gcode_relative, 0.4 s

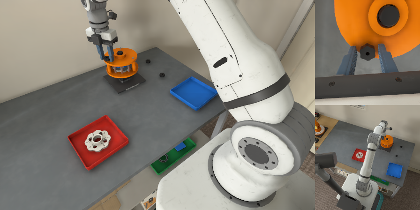R 705 50 149, 0 0 -100, -85 -53 0, 36. Base. Camera 44 282 541, 55 -43 -72, -61 -80 0

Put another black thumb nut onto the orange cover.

G91 G1 X-3.4 Y-7.7 Z34.4 A0.0 B0.0 C2.0 S36.4
